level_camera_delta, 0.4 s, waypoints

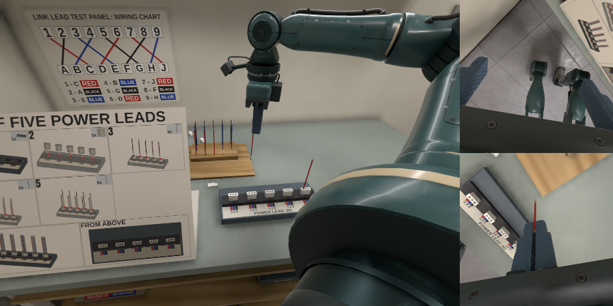R 67 233 441, -1 100 0, 26 0 97, 1. L -463 136 71, 0 100 0, 73 0 68, 110. Base. Head -43 35. Camera 405, 0 58 82, 100 0 0

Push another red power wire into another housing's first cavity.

R550504438500500499499 L500500500
